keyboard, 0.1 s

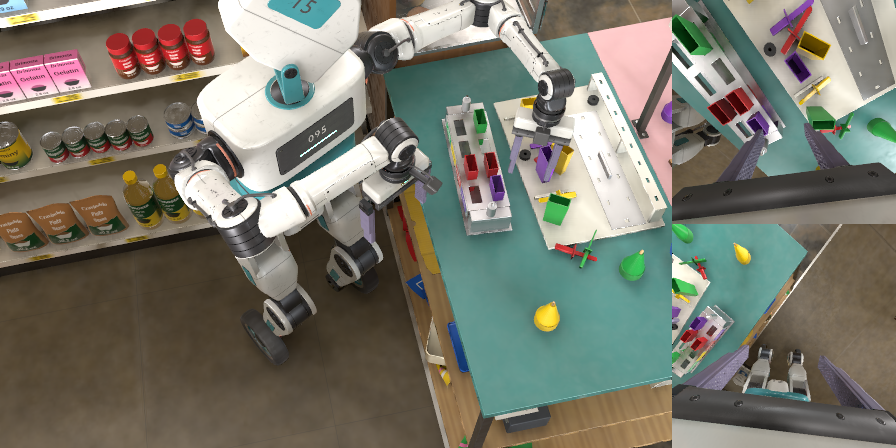R 42 1361 809, 0 100 0, -76 0 -64, 128. L 371 1566 1045, -9 98 -18, 96 4 -28, 74. Base. Camera 1728, -5 86 50, 100 6 0

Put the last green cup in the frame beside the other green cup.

L> d19 s11 k1 e2
